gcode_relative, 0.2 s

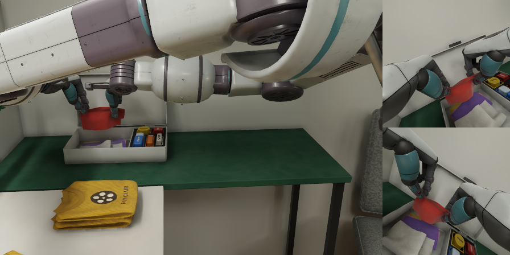R 864 205 132, 37 -2 -93, 91 -22 36, 0, tips 21 49 154, 25 68 156, 9 56 78. L 906 299 150, 16 -42 -89, -80 47 -37, 0, tips 21 -49 154, 25 -67 156, 9 -55 84. Base. Camera -345 500 519, 84 -41 -35, -44 -90 -1

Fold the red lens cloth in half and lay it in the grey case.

T1 G91 G1 X-0.3 Y0.9 Z-3.9
T2 G91 G1 X0.9 Y0.1 Z-4.9
